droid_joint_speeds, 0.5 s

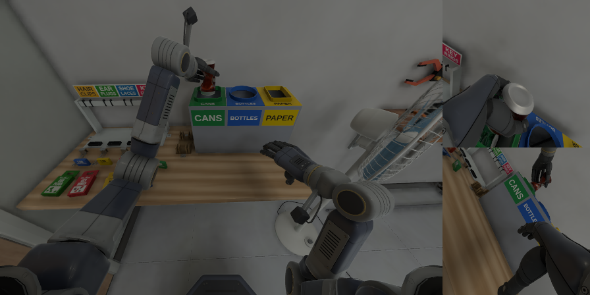R joints 13 19 3 138 34 -94 -35, 441 -181 915, 57 0 -82, 67 58 47, 96, tips 15 -18 120, 21 110 122, 4 111 123, -13 111 119, -28 109 99. L joints 2 80 -24 70 16 -79 92, 714 40 1128, 56 -69 -46, -76 -65 6, 64, tips 16 -14 124, 21 -96 127, 5 -90 126, -12 -90 122, -27 -91 108. Torso joints 424. Base. Head 0 42. Camera 117 0 1292, 74 0 -67, 0 -100 0

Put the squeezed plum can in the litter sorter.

[0.00, 0.01, 0.00, 0.00, 0.00, -0.01, 0.01, 0.00, 0.000, 0.000, 0.000, 0.000, 0.000, 0.000, 0.000, 0.000, 0.000, 0.000, 0.000, 0.000, 0.000, 0.000, 0.000, 0.03, -0.06, -0.05, 0.04, 0.01, 0.04, 0.03, 0.48, 0.000, 0.019, 0.002, 0.000, 0.000, 0.000, -0.001, -0.011, 0.001, -0.001, -0.003, 0.000, 0.000, 0.000, 0.000, -0.002, 0.000, 0.000, 0.000, 0.00, 0.00]
